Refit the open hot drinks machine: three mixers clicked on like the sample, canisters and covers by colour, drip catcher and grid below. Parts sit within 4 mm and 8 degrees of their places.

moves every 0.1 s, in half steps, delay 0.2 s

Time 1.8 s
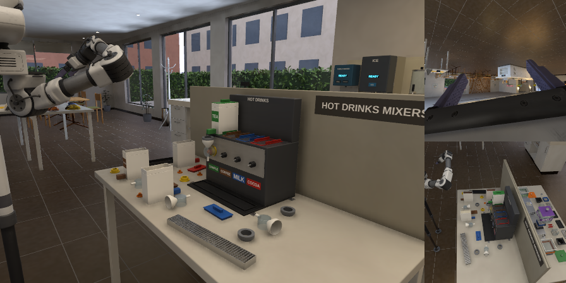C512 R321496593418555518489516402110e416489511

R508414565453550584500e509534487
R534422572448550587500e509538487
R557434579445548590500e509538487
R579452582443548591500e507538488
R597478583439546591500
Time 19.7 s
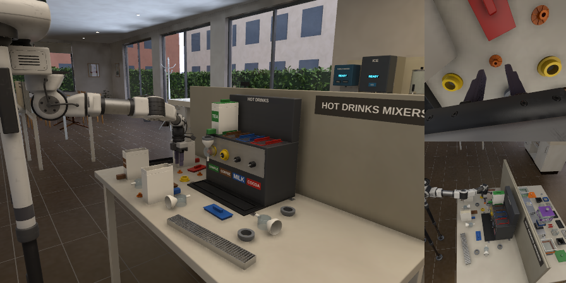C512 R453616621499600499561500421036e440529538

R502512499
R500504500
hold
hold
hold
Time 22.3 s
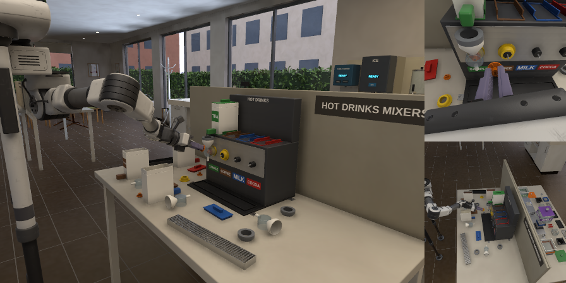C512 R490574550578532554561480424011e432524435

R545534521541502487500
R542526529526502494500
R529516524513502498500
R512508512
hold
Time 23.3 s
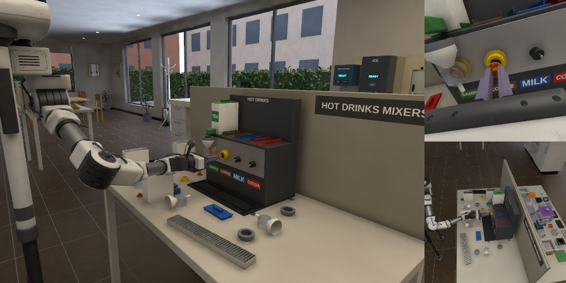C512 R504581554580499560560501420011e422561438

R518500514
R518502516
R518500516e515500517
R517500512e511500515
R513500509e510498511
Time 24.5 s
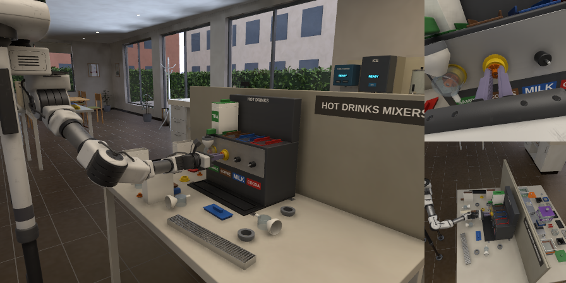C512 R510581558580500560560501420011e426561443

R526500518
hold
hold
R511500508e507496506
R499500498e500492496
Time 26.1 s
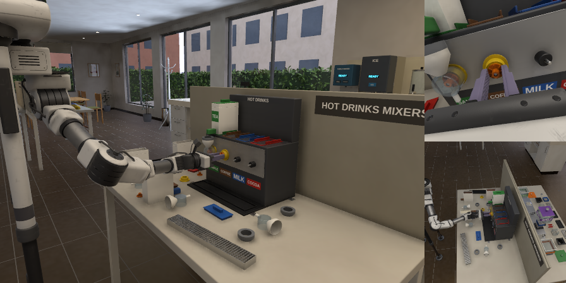C512 R510581558580499560560501420024e426561443

hold
R479500483
R459498469496500502500
R446494457479498512500e487440444
R441492455462496522536e508384443
R443496469451496532500e535346470
R449502491446498536500e555334509
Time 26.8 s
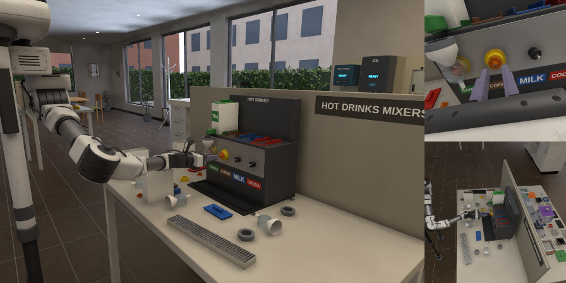C512 R501581551579510560561497421024e423556436

R450512515444502540500
R445522533444506544500
R440530555449508546500
R437536572455510546500
R438544585460512546500
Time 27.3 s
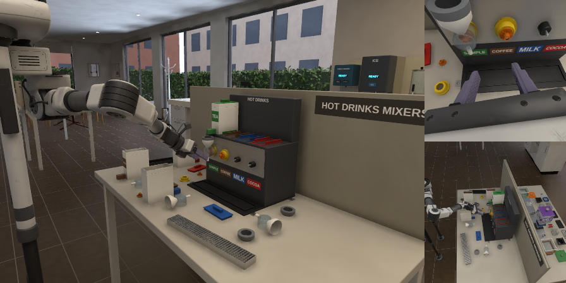C512 R484586554563568538565481427060e442506451

R442548592466514545500
R445554595471514547500e531526649
R448558596477512549500e520544635
R455562592482512551500
R461564585486512551500
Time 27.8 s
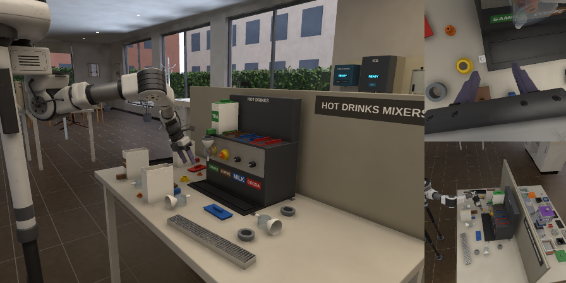C512 R470598575533594509565484425060e451504484

R472560562493510541500
R486552535497506526500
R496532515499502512500
R500512504
hold
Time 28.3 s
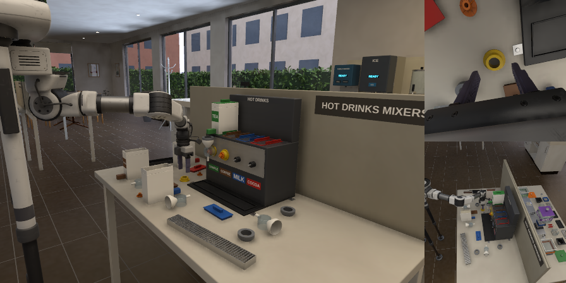C512 R463614591499600499562500421060e452522508

R502500499
R502502499
R502524499e498506501
R504548498502500499460e498524510
R503550501502500499460e497528508
R500536500500500500460e497520508
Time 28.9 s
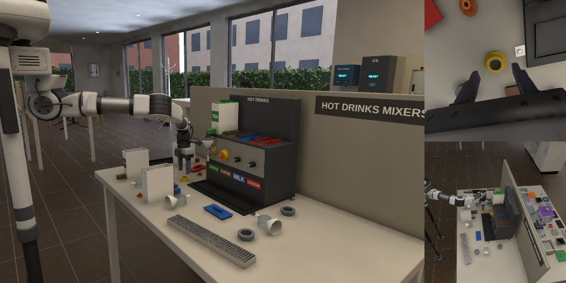C512 R463618591498600499562500421060e451526510

R500516500500500500460
R500504500500500500461
hold
hold
hold
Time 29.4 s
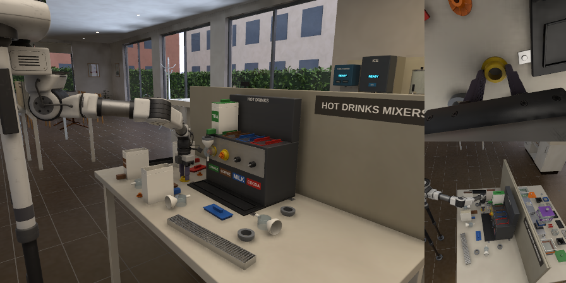C512 R463624592498600499562500421037e451529511

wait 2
R499478498502500499500
R500450496502498495500
R506422480508492479500e511434457
R511410462513484463500e509406430
R514412445515476453500
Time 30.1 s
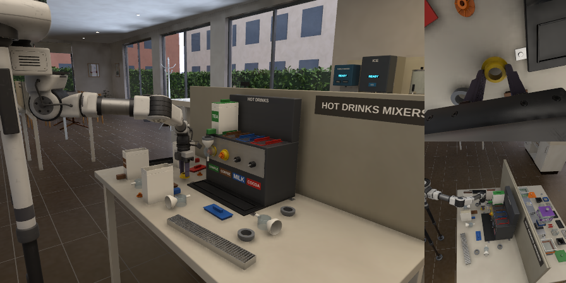C512 R464614590506600502564498423037e452521506

R515422433514472449500
R522430425511470448500
R529438420510468447500
R538446418508468447500e475454401
R546454414507470446500e472472398
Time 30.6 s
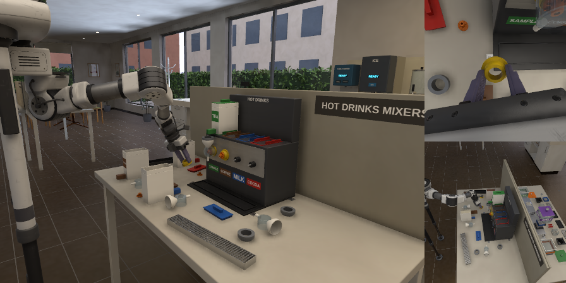C512 R468595574544588519574477437037e451502487

R555464414507470446500e468498391
R564470416507472446500e464522387
R573478421506474446500e461542386
R579484425505474445500e458562392
R585488431507476444500e454582398
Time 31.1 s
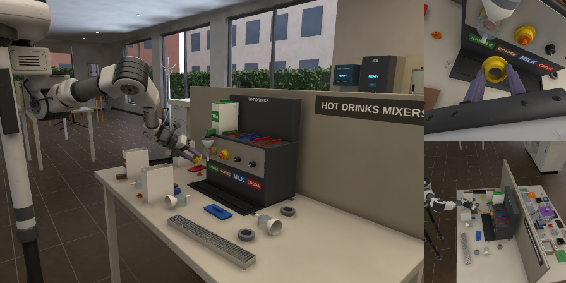C512 R483584552572556541569445454037e443497458

R588492438508480443500e452606412
R593496449508482443500
R593500463507486446500
R576502484504490463500e495580503
R556504502504496480500e514538524
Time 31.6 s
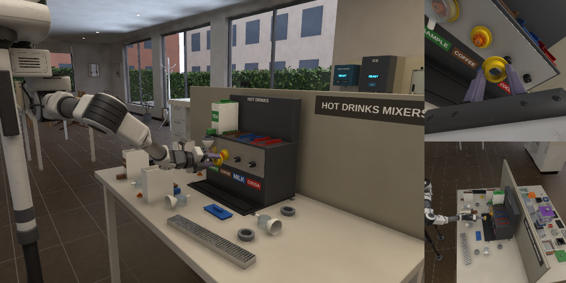C512 R509581535580508559538417459037e430528432

R531500510502498490500
R512500506
hold
hold
hold
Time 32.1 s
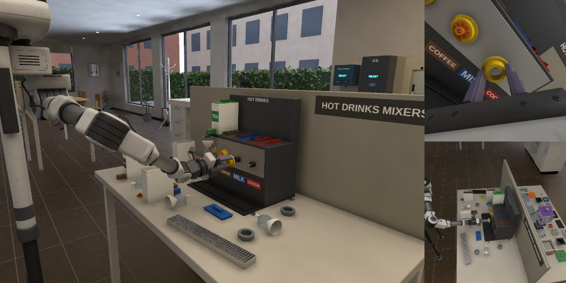C512 R517582536579499561530414459037e431533435

hold
hold
hold
R501498502
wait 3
R507502506
R518502514
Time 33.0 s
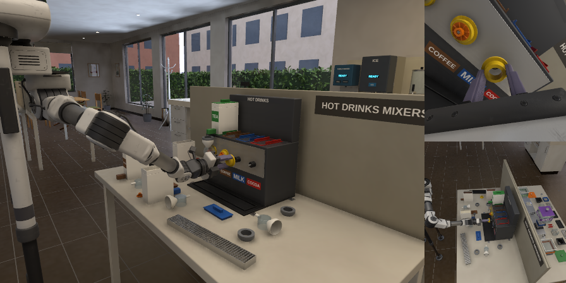C512 R517582536579499561530414459037e432533435

R524502518
R526500518
R526500518
R522500518
R521500517
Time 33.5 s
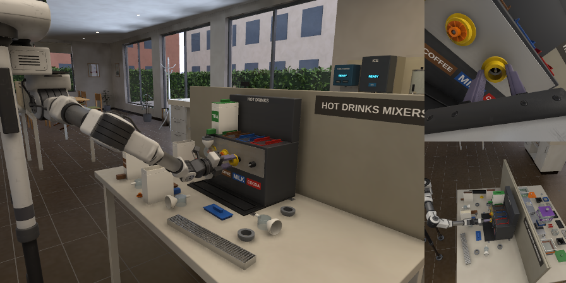C512 R522582539579499561530414459037e434535439

R520500515e514500520
R515500513e513498518
R516500515
R518500514
hold
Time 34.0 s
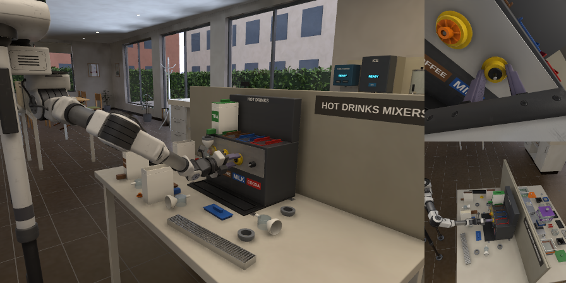C512 R526582542579499561530414459037e437536443

hold
R507500506
R497498499
R496498500
R496498500
hold
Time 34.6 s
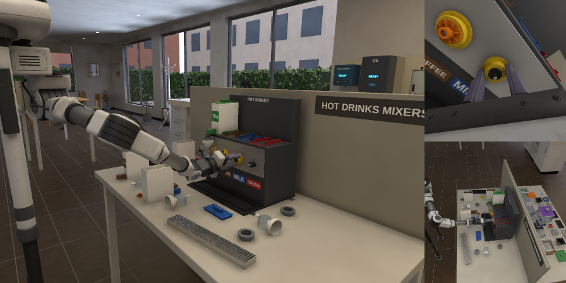C512 R526582542579499561530414459037e437536443

hold
R498498501500500500513
hold
R498498501
hold
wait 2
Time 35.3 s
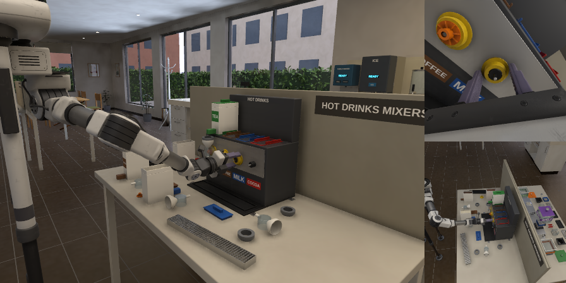C512 R526582542579499561530414459050e437536443

hold
hold
hold
R500502500
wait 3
R482500484
R460500472499500503500e480484467
R434502472497500517500e474454455
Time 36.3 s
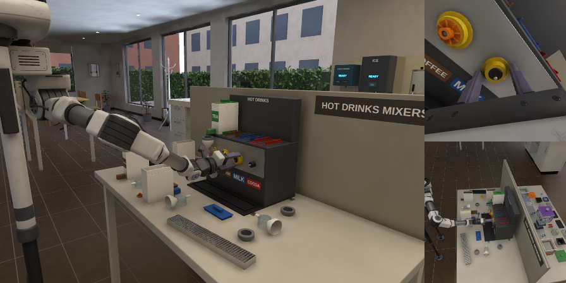C512 R525582542579499561530414459050e436536441

R411504485492498535516e479422461
R401508505487500548500e500380491
R398514524485502558500e519358531
R396516538484506559500
R391518545484510556500e524386570
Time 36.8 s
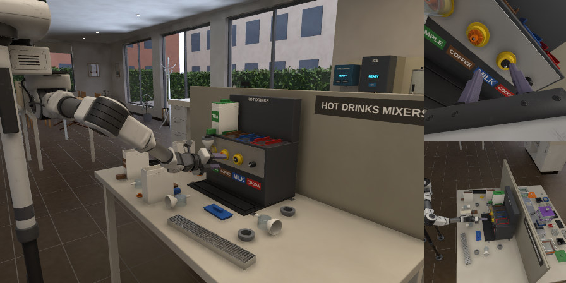C512 R504583539576524560553423464050e434512437

R389512550485514553500e521426563
R388514553485516552500e522466551
R386518554483518548500e528498549
R383518553484518545500e532500562
R383520551484522545500e536502580
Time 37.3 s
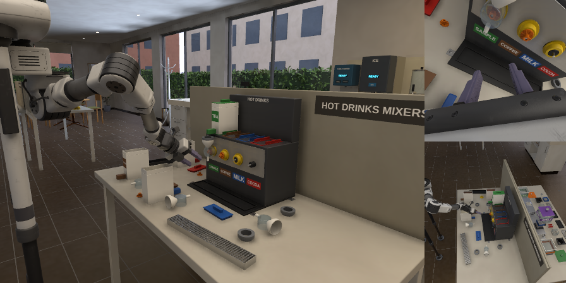C512 R475588550559567546581452466065e440496452

R382518549483524543500e539520581
R380520546483526543500e536530585
R382520540482528542500e531526594
R384524535482530542500e525528594
R383528529480532543500e520538590
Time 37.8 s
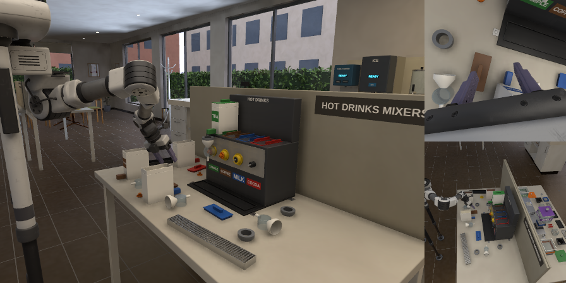C512 R446593561536590526587478455066e448500469

R391538516479534541500e515552579
R402546509480534538500e511558561
R433550503488522526500
R465548501495510513500
R488530497
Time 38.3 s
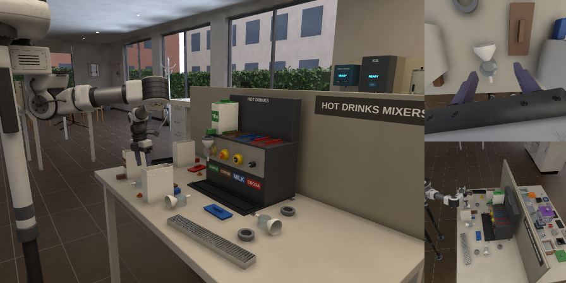C512 R415603567502600500573498432066e453514494

R497510499
hold
hold
R503524501
R503550501500502500500
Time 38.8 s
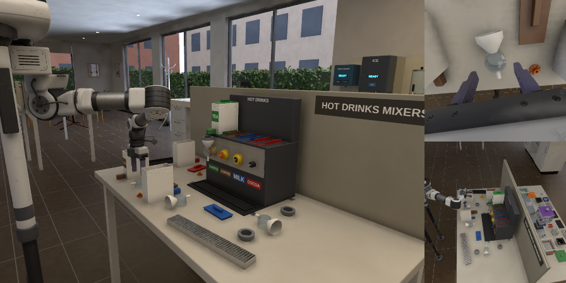C512 R412608567499600499571500430066e453517494

R500560500
R500554500500500500460e499528512
R500538500500500500460e499514512
R500522500500500500460
R500510500
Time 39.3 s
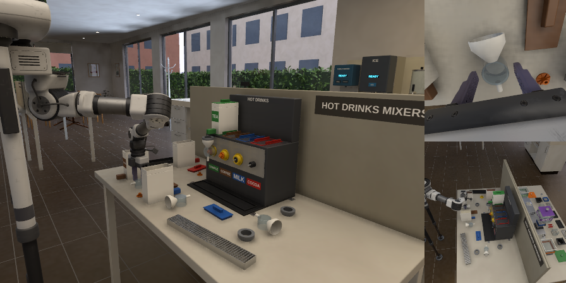C512 R412620568499600499571500429066e453524496

R500504500500500500460
R500500500499500498490
R500500500500500500490
R500500500500500500490
hold
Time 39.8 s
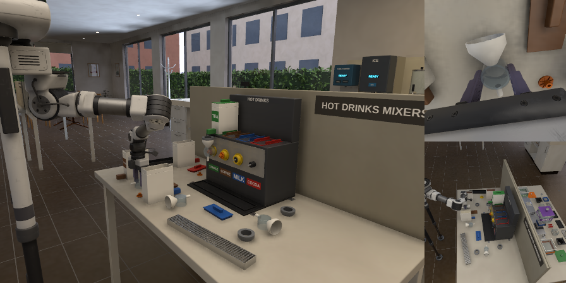C512 R412622568499600499571500429045e453525497

hold
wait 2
R502476499502500499500
R506450499502500495500
R527426496506502475500
R549416492508502456500e497416504
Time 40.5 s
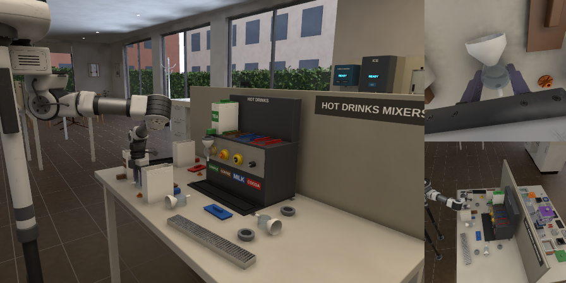C512 R412618567500600500571500429045e453522496

R567414488511500444500
R575418486514500440500
R584422482516498441500
R592422479517496443500e486434471
R596424474517494448500e489462443
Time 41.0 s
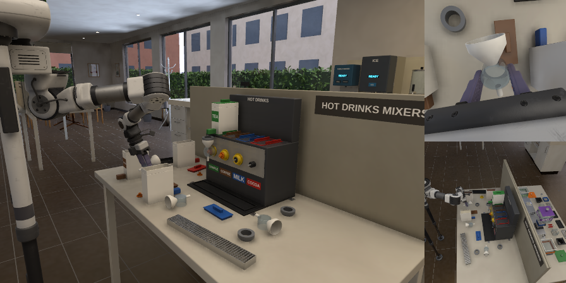C512 R426599565538592508566479428045e452505495

R602426472519492451500e489488417
R605430470521492455500e489506392
R609434468521490457500e479500390
R609442468523488460500e470516377
R611450467528486465500e462528372
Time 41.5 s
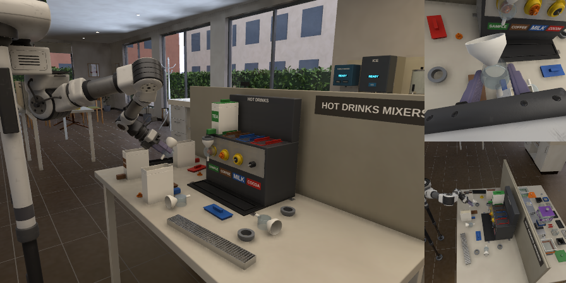C512 R455577558576559527555463425045e447497471

R612464465536486468500e458538383
R612480465540484472500e455556391
R599506471548482480500e456598402
R587532479554482488500
R568560494552486498500e466658456
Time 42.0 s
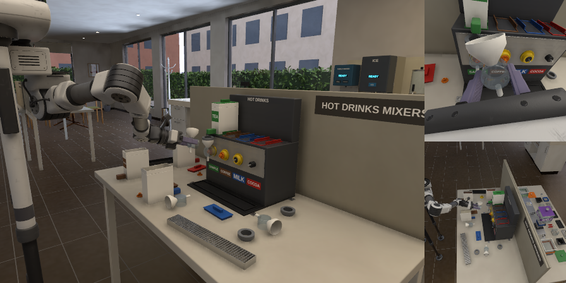C512 R482567550584526547554469421045e439505446

R553576508546492505500e475650490
R540564523529496506500e496602520
R533542528
R519520522
R506508508
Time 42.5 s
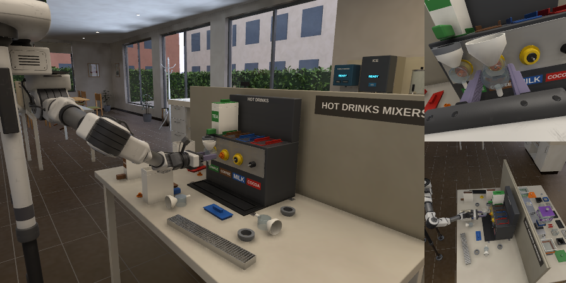C512 R501580551580499560560501420045e433541439

hold
hold
R510500506
R519500511
R523500516
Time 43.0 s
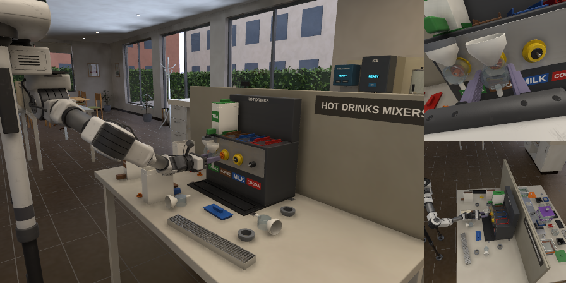C512 R503582553580500560560501420045e433541440

R522498518
R522500518
R520500515e514498520
R519500513e513496518
R518498514e509500514
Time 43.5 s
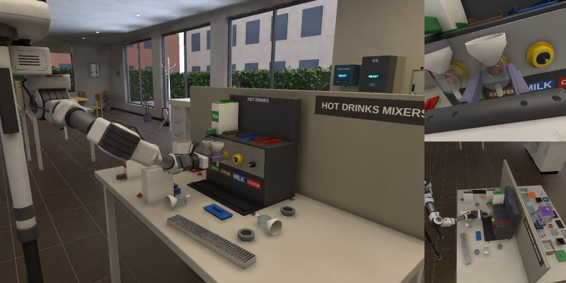C512 R509582557580500560560502420045e437542446

R515500513e510500515
R517500512
R517500512
hold
hold
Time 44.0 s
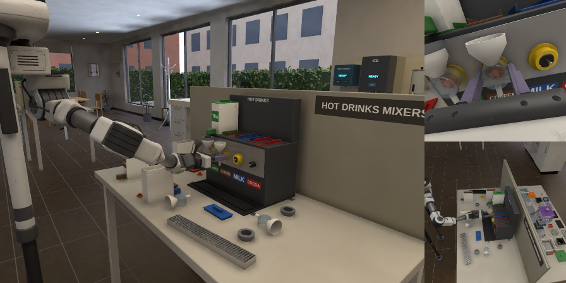C512 R511582558580500560560502420045e438542447

R506500504
R497500499
R495500498
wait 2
R497500499500500500515
R498500501
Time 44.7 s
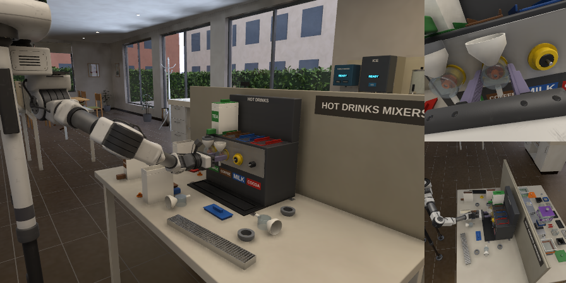C512 R511582558580500560560501420045e438542447

hold
hold
hold
hold
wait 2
R482500486
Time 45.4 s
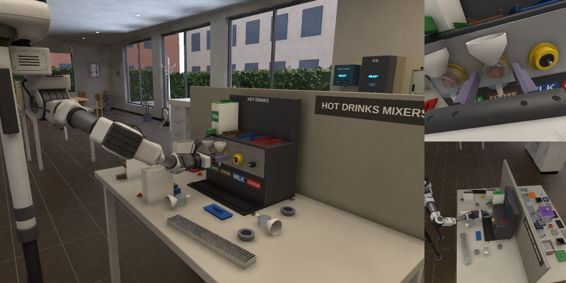C512 R510582558580500560560501420060e437542447

R462500471e479494466
R445496455496500502500e472478451
R436492444492500506500e468458442
R429482439479498517500e475400443
R422476444465496530514e488336466
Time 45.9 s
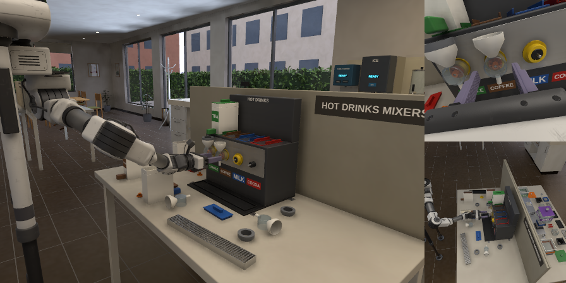C512 R501582551580502560560501420060e434540440

R414480468454496539500e505298511
R406488498452500543500e516308552
R405500534456502543500e529360588
R407514560460504541500e541418600
R412524580463504539500e554480605
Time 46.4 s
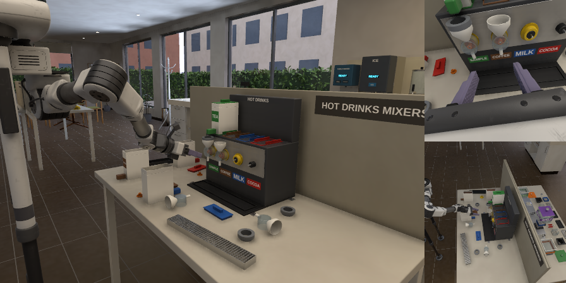C512 R476578545569550552563492423074e433495442

R415532591467504538500e563528605
R423538599471504536500e561534624
R428542600474504534500e548520643
R433544602476504533500e535518645
R439548600477506535500e524534644
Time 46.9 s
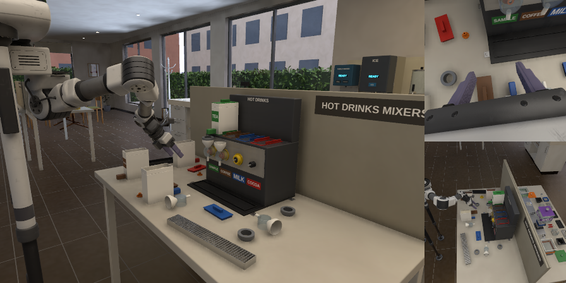C512 R455587568548583529564490424074e448497474

R444554597476506538500e514546633
R448558596475506541500e505560624
R454564586477508544500e498572607
R464570573479508545500e491580593
R478566546487504533500
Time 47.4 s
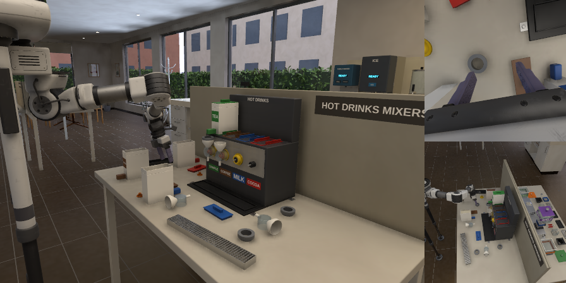C512 R441600591520598508563494423074e451506503

R489552523493502519500
R498530505
R501510502
hold
hold
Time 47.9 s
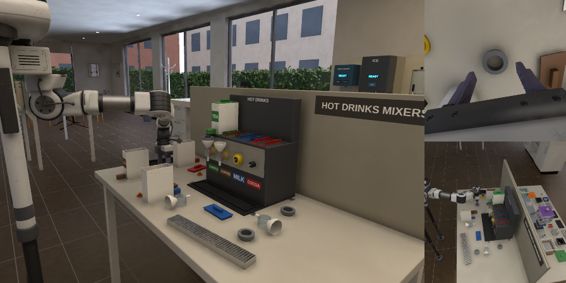C512 R436614600498600498562500421074e449522518

R502526499
R503552501502500499460
R501552502502500499460e496524506
R500532500500500500460
R500512500500500500460
R500504500500500500460
